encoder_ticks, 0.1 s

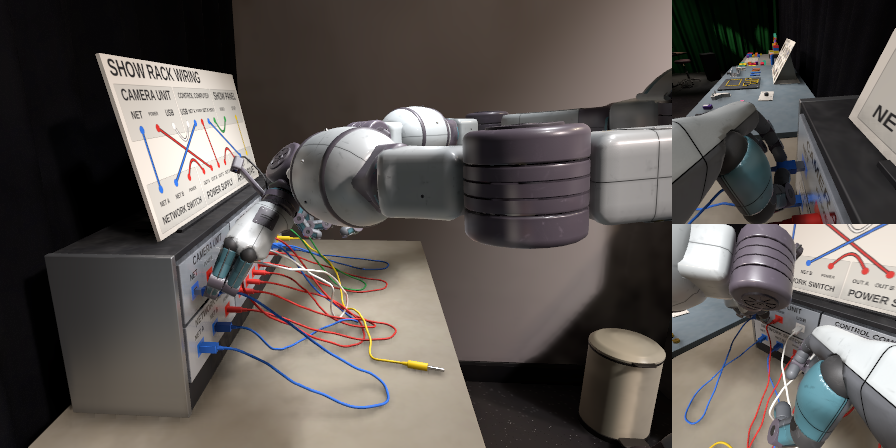R joints 110 53 -83 101 91 -46 34, 780 -117 1004, -16 45 -88, 93 36 1, 21, tips 24 29 134, 25 87 135, 9 54 93. L joints 115 15 -94 69 44 -110 157, 941 113 980, 50 15 -85, 16 -98 -8, 1, tips 24 -42 133, 28 -72 136, 9 -57 77. Torso joints 422. Base. Camera 691 763 1275, 9 -96 -26, -100 -9 -1
3298,2654,1108,3194,3080,1526,2430,21,24,29,134,25,87,135,9,54,93,3359,2217,978,2834,2551,799,3834,1,24,-42,133,28,-72,136,9,-57,77,422,0,0,2048

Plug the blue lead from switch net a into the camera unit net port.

3299,2654,1108,3195,3081,1526,2431,21,24,29,134,25,87,135,9,54,93,3366,2215,968,2830,2560,805,3836,0,26,-55,127,30,-59,129,9,-57,77,421,0,0,2048
